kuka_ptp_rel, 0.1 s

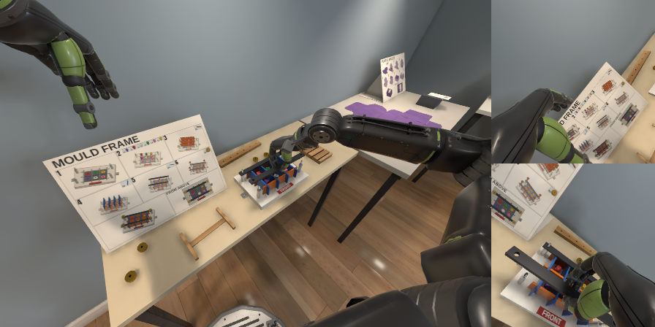R joints 96 69 -96 115 74 -57 32, 481 -260 140, -1 0 -100, 94 34 -2, 13, tips 15 32 124, 23 59 125, 6 59 125, -10 42 56, -22 42 51. L joints 124 36 -77 100 90 -102 64, 443 126 424, 0 0 -100, -100 0 0, 96, tips 15 12 123, 21 -106 124, 4 -106 125, -13 -107 122, -28 -104 102. Torso joints 353. Base. Camera 102 -25 548, 70 -22 -68, -29 -96 0

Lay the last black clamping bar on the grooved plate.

R: PTP_REL {A1 -0.53, A2 0.35, A3 -1.08, A4 -1.52, A5 0.24, A6 1.81, A7 -1.56}
R: GRIP(0.2)
